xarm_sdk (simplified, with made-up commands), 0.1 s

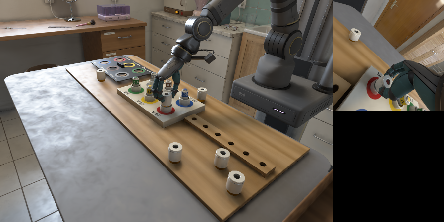R 539 -74 82, -1 1 -100, 99 -14 -1, 26, tips 13 20 104, 21 58 105, 6 59 105. Base. Camera 938 408 408, -55 -66 -52, -78 62 4
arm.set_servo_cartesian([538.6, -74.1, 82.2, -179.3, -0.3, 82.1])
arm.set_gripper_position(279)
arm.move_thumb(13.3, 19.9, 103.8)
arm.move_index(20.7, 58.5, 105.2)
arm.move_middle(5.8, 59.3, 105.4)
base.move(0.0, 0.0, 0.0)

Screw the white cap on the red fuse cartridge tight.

arm.set_servo_cartesian([538.2, -74.4, 81.9, -179.8, -0.2, 56.6])
arm.set_gripper_position(123)
arm.move_thumb(15.2, 36.6, 99.1)
arm.move_index(19.1, 49.0, 103.0)
arm.move_middle(5.1, 49.8, 102.2)
base.move(-0.1, -0.2, 0.0)
